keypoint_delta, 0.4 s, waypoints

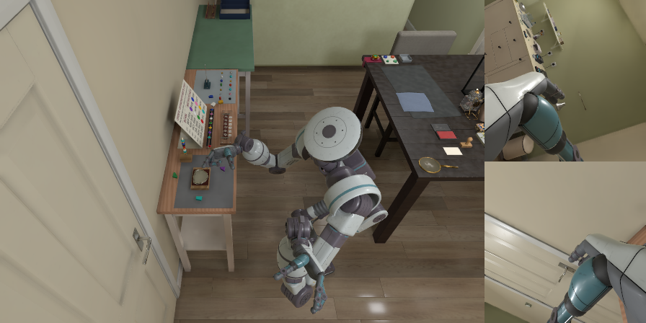R -126 1198 1005, -6 -14 -99, -100 0 6, 85, tips 21 -14 152, 22 129 153, 9 54 95. L 165 1015 343, -59 -17 -79, -78 -11 61, 119, tips 21 13 152, 30 -130 154, 6 -130 154. Base. Camera 1434, 0 76 65, 100 1 0

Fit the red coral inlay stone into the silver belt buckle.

R500501510492499501509499500t500505501i500488502m500500498 B500500500
